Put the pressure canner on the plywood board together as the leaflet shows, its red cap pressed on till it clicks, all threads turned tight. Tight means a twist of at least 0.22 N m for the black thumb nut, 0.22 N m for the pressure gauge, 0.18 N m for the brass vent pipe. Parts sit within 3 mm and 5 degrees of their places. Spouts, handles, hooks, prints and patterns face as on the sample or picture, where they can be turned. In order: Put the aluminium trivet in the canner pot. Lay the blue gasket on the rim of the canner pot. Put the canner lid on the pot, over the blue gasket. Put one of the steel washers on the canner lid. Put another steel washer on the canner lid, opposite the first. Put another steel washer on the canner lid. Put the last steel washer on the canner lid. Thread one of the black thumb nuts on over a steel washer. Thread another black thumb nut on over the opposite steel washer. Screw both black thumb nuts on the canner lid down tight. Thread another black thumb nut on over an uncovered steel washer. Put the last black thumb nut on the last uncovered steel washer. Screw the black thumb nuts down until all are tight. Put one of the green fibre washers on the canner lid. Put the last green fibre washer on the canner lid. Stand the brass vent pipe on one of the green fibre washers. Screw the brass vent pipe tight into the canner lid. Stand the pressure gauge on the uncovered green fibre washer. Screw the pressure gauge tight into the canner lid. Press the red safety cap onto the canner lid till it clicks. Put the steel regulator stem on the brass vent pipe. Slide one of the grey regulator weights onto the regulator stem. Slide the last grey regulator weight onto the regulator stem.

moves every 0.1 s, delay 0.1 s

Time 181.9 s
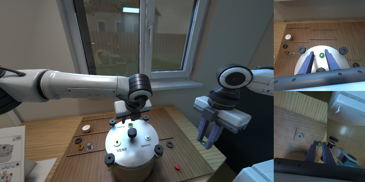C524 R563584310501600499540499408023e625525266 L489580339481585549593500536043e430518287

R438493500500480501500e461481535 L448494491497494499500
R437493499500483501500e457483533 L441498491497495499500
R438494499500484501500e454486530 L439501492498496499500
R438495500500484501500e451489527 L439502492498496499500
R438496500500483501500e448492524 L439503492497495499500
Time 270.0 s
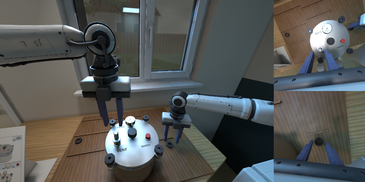C524 R549619339500600500598500482052e605539290 L478564314500600504600500494040e412506276

L464528514485521502500
L458533518487518503500
L456536520490516504500
L456536520491514504500
L456536521492512504500
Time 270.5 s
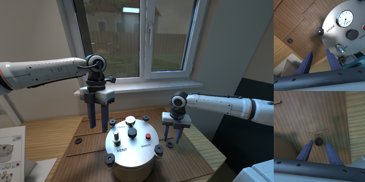C524 R549619339500600500598500482052e605539290 L458580323493598482593500463052e410518281

L457536521494512504500
L456536521494512504500
L456535522494512505500
L456535522494513506500
L457535522494512506500
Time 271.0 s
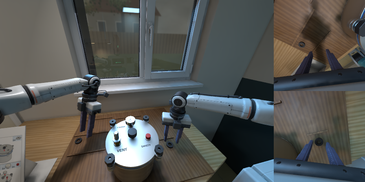C524 R549619339500600500598500482052e605539290 L430602335479593470581499441052e414534287

L459534521497508504500
L464532520
L474524515
L485515510
L494506506
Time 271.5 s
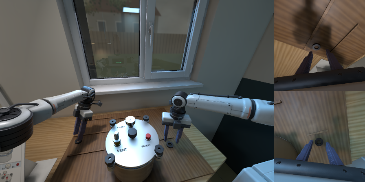C524 R549619339500600500598500482052e605539290 L414617343474591468577499436052e421544291

hold
L500500502
L500500501
hold
hold
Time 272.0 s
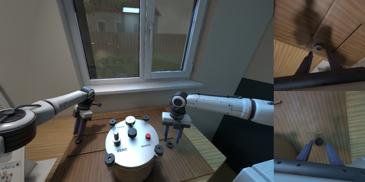C524 R549619339500600500598500482052e605539290 L413618344473591469576500435052e422546291

L499504500500501500500
L498510499500503500500
L497515498500505500500
L497516498500505500500
L498514499
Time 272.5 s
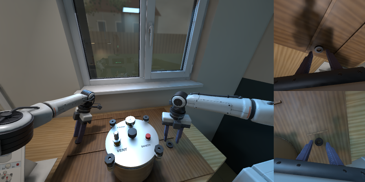C524 R549619339500600500598500482052e605539290 L412622343472591470573500431052e420547291

L498509499
L499504500
hold
hold
L500500500500500499460
L500500500500500499460
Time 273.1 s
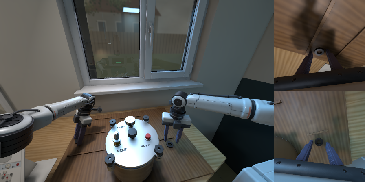C524 R549619339500600500598500482052e605539290 L411626343471591471572500430052e420549290

L500500500500500500460
L500500500500500500460
L500500500500500500490
L500500500500500500490
L500500500500500500490
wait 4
L500493500
L500484500
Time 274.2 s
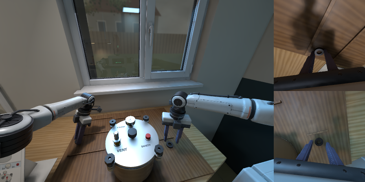C524 R549619339500600500598500482052e605539290 L411626343472591471572500430035e419549290

L500473500
L501466499500499500500
L505467499500495500500
L510471497500490500500
L521469492499486500500
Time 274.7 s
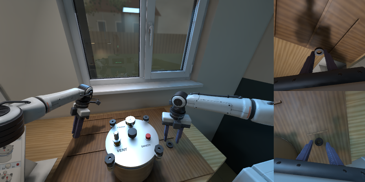C524 R549619339500600500598500482052e605539290 L413610343474592470576500434035e418540290

L533465486499484500500
L540465482500485500500e498478496
L542467479500487500500e499472495
L543469477499488500500e504469494
L544471476499489500500e504473493
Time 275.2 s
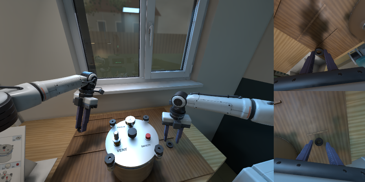C524 R549619339500600500598500482052e605539290 L430593335482592465589500455035e418530288

L545472475500490499500e504475494
L545473475500491499500e508474493
L546474475499490499500e511477494
L547475474499490499500
L546476474499489500500
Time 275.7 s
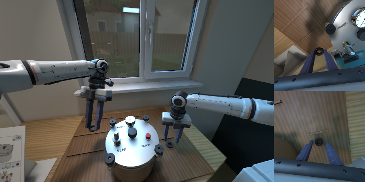C524 R549619339500600500598500482052e605539290 L455577322489592462596500473035e422515284

L545478474500487500500
L542484476500485499500
L535491479500484499500
L522498487499486499500
L510503494499490499500
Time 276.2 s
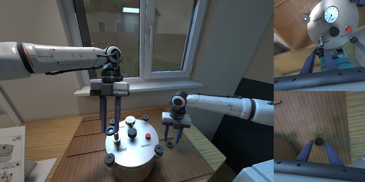C524 R549619339500600500598500482052e605539290 L478568308499592460600500499035e426507282

L503504498500494500500
L501502499500498500500
hold
hold
hold
R500505499 L499500506
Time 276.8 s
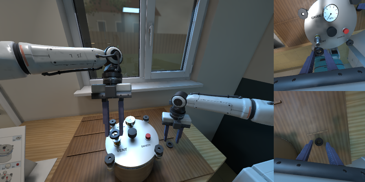C524 R549619339500600500598500482052e605539290 L481569306504592460600500508035e425507281

R499510499 L499501511
R499515499500500499500 L499502513
R499517500 L499502512
R499514500 L499504507
R500508500 L500507502
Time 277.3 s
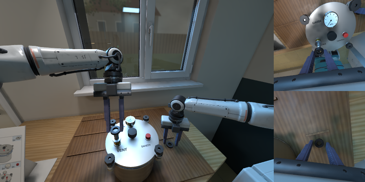C524 R549625338501600500598499482052e604542291 L481569312504591460600500509035e428509283

R500504500 L500508500
L500507500
L500504500
hold
L500500500
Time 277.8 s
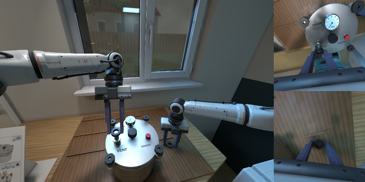C524 R549627338501600500598499482052e604543291 L481573312504592460600500508035e428511284

R500499500501500500460
R500500500501500500460
R500500500500500500460
hold
R500500500500500500460
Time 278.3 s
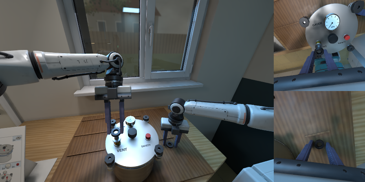C524 R549627338501600500598500482044e604543291 L481573312504592460600500508035e427511284

R500500500500500500490
R500500500500500500490
R500500500500500500490
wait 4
L500504500
L500508500
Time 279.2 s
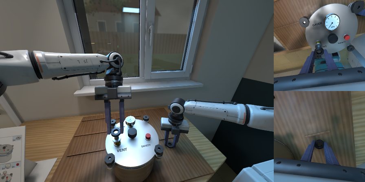C524 R549627338501600500598500482035e604543291 L481573312504592460600500508035e427511284

L500511500e500501500
L500513500
L500511500
L500509500
L500505500
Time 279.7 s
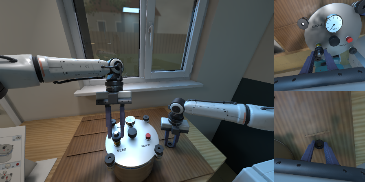C524 R549627338501600500598500482035e604543291 L481578312504591460600500508035e427512284

R500499500 L500502500500500500516
R500492500
R500482500
R500466500e501483498
R500451500e501477497
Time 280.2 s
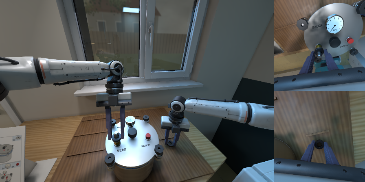C524 R549623338500600501598500482035e605542291 L481580312504591460600500508048e427513285

R500443500e500475496
R500443499 L499498500
R499451500 L500491500
R497461499499499500500 L500484500501500500500
R488471494499497500500 L499479501502500500500
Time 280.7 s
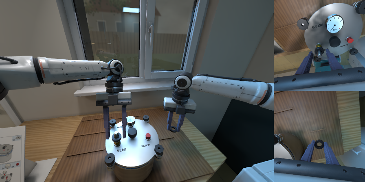C524 R549594338500600501598500482035e605529289 L481578312504591460600500508051e427512284

R476478489500495500500 L494477502504500500500
R462480483500494499500e480484507 L479482502508500501500
R452481477500494500500e474483509 L463489500511500501500
R447482475500496500500e470485510 L449495497511500501500
R447484476500496500500e466486510 L442500496510500501500
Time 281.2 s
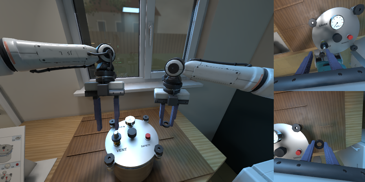C524 R533581331501600500600499491035e596522292 L472568313503596471600500508051e418505278

R447485476500496500500e463487509 L441503495508500501500
R447486475500497501500e461488507 L441505494507500501500
R447487475500497501500e459488505 L444506495509500501500
R447487475500496501500e456488502 L451508496510500501500
R449489476500496500500e455490500 L467508498509500501500
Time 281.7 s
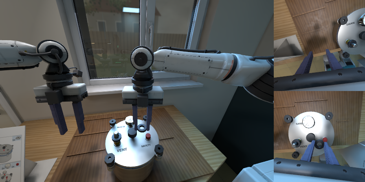C524 R500572315501600501600499499035e569513296 L437571310502600491600499509051e387508255

R454492479500495500500e458493498 L482508499507500502500
R467497485500495501500 L493504501504500502500
R481501491500495501500
R492502497 L501500500500500500500
hold
